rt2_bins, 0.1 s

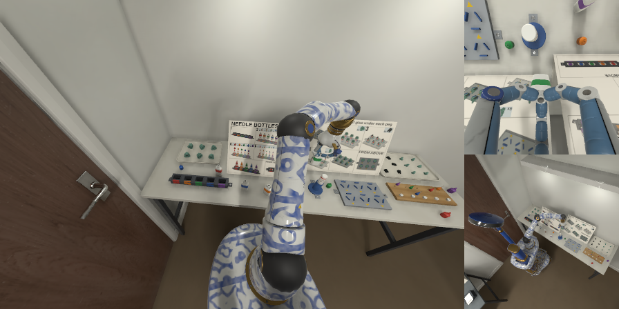R 444 -394 947, 1 2 -100, 74 67 2, 9, tips 0 -14 132, 11 6 132, -10 6 132. Base. Camera 19 134 1509, 67 -14 -73, -20 -98 0

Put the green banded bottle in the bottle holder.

0 123 147 132 128 128 129 255 128 128 128 128 128 128 128 128 128 128 128 128
